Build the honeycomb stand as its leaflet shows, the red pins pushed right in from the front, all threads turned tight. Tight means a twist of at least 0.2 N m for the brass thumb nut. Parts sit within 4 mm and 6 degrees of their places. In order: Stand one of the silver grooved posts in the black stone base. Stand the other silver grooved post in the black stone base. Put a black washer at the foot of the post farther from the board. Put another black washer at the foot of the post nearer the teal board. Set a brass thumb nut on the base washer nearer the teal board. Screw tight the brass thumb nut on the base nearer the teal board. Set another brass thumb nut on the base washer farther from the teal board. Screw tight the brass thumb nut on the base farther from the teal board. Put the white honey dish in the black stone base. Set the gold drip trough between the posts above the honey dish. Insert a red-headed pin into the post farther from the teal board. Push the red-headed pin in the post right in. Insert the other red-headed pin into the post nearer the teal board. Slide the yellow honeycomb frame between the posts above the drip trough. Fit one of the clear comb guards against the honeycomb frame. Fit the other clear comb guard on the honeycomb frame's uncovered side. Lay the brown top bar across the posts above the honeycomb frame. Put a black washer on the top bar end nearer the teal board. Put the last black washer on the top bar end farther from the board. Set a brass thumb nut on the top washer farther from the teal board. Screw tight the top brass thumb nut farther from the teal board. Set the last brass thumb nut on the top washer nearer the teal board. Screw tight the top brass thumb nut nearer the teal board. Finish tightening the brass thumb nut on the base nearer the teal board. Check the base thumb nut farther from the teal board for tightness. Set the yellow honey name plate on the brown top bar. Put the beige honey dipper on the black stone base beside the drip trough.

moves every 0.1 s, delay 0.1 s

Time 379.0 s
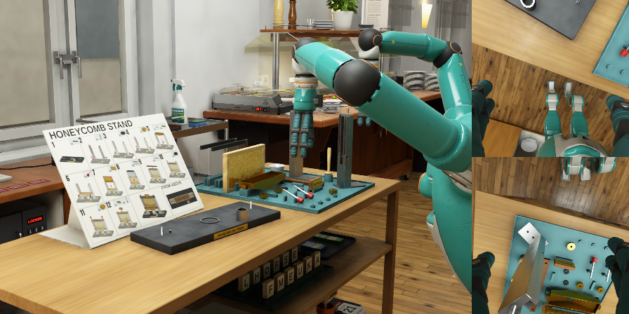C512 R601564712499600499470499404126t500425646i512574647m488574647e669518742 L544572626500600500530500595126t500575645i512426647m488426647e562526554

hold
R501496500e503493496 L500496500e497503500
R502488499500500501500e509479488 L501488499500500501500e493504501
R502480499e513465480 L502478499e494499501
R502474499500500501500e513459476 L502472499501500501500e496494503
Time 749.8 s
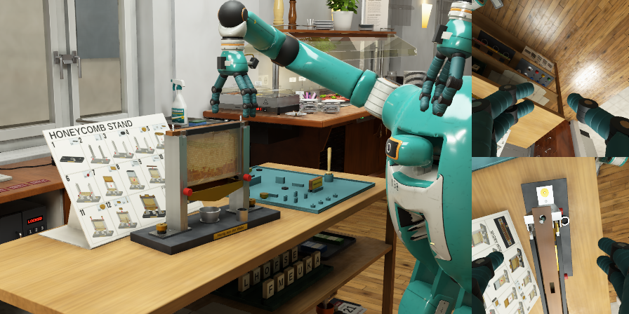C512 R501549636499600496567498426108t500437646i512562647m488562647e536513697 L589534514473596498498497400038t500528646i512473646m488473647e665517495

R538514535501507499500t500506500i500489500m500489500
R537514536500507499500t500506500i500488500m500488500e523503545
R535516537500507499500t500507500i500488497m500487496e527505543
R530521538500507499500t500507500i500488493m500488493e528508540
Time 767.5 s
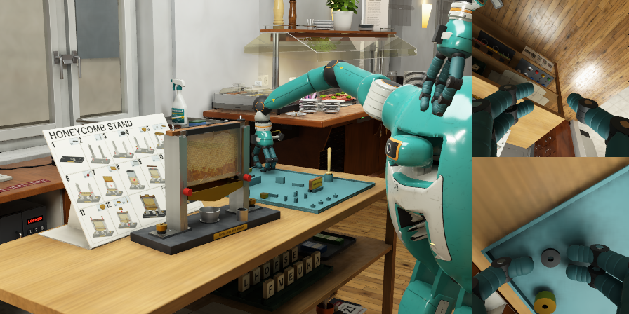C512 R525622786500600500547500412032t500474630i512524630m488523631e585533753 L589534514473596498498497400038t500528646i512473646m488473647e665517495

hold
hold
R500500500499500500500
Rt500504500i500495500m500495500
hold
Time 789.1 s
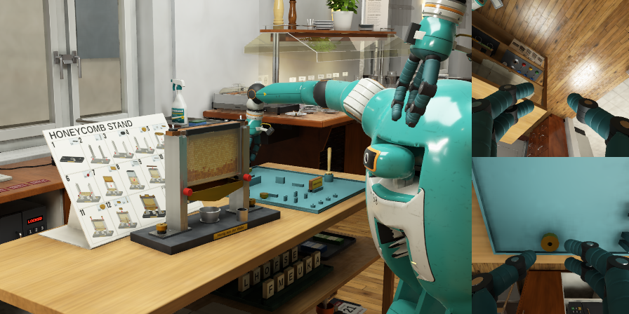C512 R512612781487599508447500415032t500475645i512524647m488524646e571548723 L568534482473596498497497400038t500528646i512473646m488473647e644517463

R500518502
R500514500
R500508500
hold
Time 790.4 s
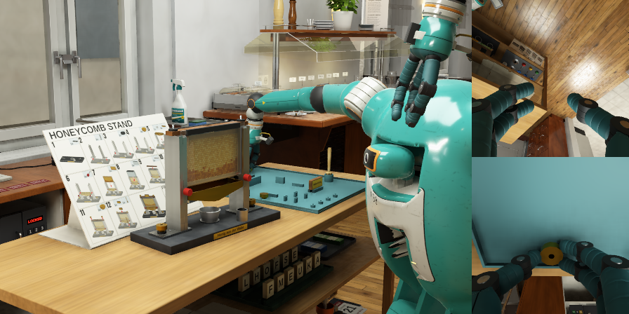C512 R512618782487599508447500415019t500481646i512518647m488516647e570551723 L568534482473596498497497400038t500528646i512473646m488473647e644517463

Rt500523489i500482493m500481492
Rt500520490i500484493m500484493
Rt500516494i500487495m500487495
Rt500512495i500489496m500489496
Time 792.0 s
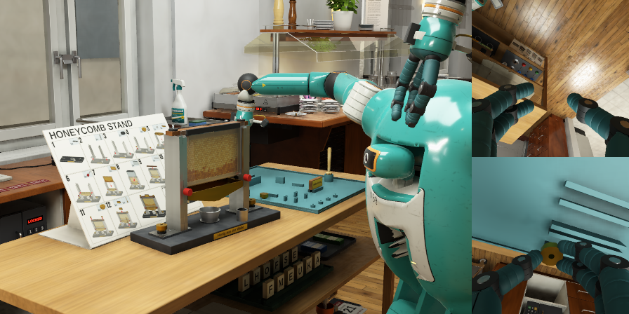C512 R503597747487599504479501402015t500483645i512516646m488514646e582540724 L568533482473596498497497400038t500528646i512473647m488473647e644517463

R487480452499486499500e493495499
R486480453499486499500e490495499
R486479453499486499500t500515494i500488495m500488495e487494498
R487480452499486498500t500511496i500491497m500491497e483493497
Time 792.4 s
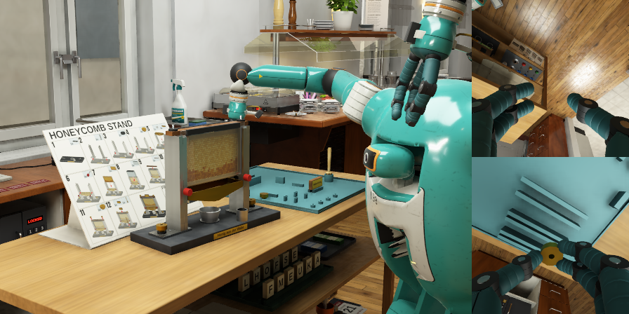C512 R497588726488599501501501400015t500483645i512516646m488514646e578538724 L568534482473596498497497400038t500528646i512473646m488473647e644517463

R487480452499486499500e480492496
R486479453499486499500e480492496
R487480453500486499500e476491494
R487479452500486499500e474489492
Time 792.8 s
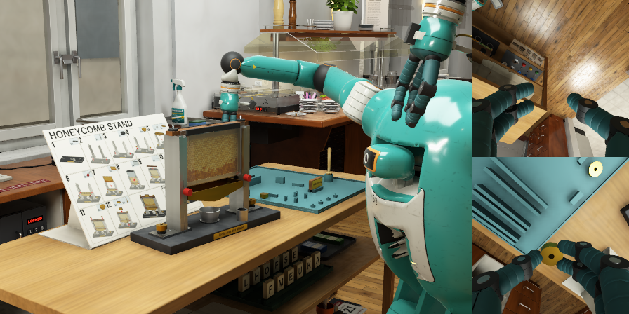C512 R492580707490599498520501402016t500482645i512517646m488514646e571535722 L568533482473596498497497400038t500528646i512473646m488473647e644517463

R487481453499486499500
R487479453499486500500
R487479453499486500500
R487480452499487500500
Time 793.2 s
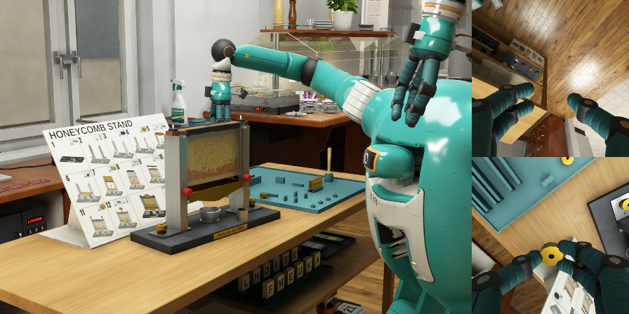C512 R486570686491600496541500409016t500482645i512517646m488514646e560530718 L568534482473596498497497400038t500528646i512473646m488473647e644517463

R487480452499487501500
R487480453499486501500
R487480453499486500500
R487480453499486500500
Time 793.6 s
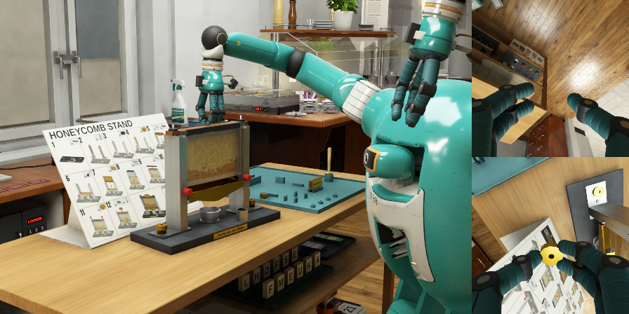C512 R480560662492599493561500421016t500482645i512517646m488514646e544521707 L568534482473596498497497400038t500528646i512473646m488473647e644517463

R487480453499486501500e474482472
R487479452499486501500e477480470
R487479452499486501500e478480467
R487480453499486501500
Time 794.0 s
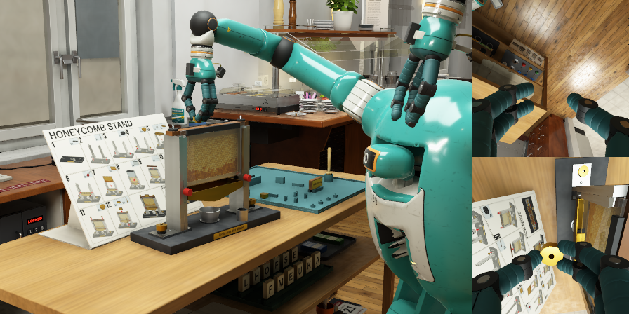C512 R475552643492599490575499434016t500482645i512517646m488514646e535515698 L568533482473596498497497400038t500528646i512473646m488473647e644517463

R487480453499486501500
R487480453499486500500
R487480452499486500500
R487480452499487501500t500513495i500490496m500489496
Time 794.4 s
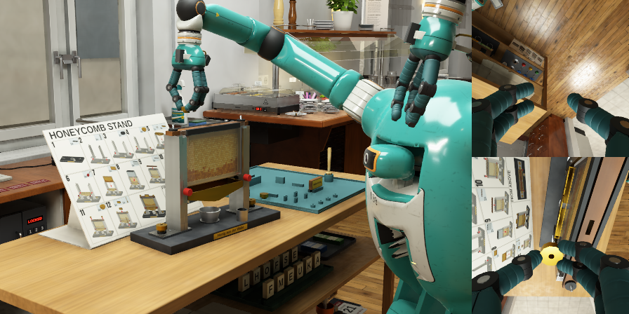C512 R470543622494599488587499451016t500482645i512517646m488514646e526508681 L568534482473596498497497400038t500528646i512473646m488473647e644517463

R487481454499487501500t500515494i500488496m500488495
R489484458499488501500t500516493i500487495m500486494
R493497472499492501500
R497510487499496500500
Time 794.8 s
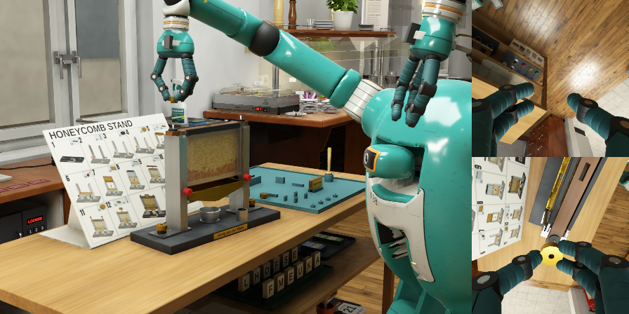C512 R465536603495599486595500469015t500483645i512516646m488514646e519505660 L568534482473596498497497400038t500528646i512473647m488473647e644517463

R498511497
R499504500500500501500t500512496i500490497m500490497
Rt500511496i500491497m500491497
R501500500
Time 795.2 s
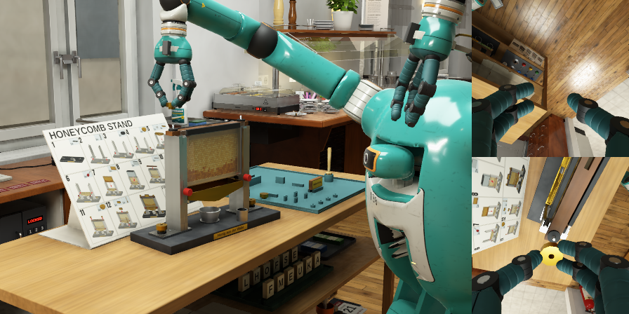C512 R464539601495599485596500471016t500482645i512516646m488514646e518506658 L568534482473596498497497400038t500528646i512473646m488473647e644517463

hold
hold
R500501498
R501502494
R502501494
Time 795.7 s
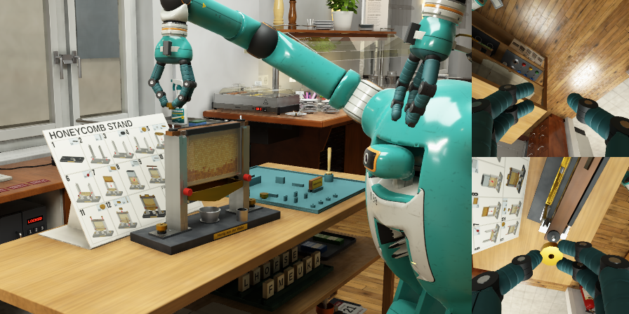C512 R464539601495599485596500470016t500482645i512516646m488514646e518506658 L568534482473596498497497400038t500528646i512473646m488473647e644517463

R501500497
R500500499
hold
hold
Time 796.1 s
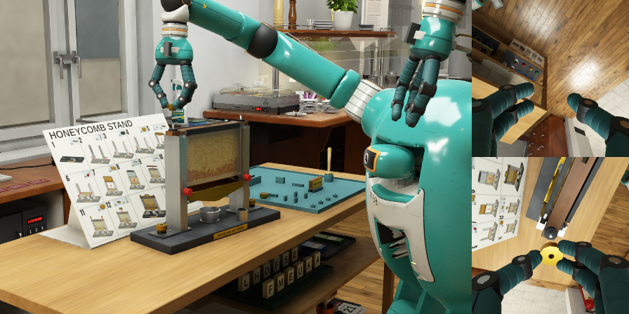C512 R465540599495599485596500471016t500482645i512516646m488514646e518506657 L568534482473596498497497400038t500528646i512473646m488473647e644517463

R500508500e500501503
R500516500e500502506
R500516500
R500513500
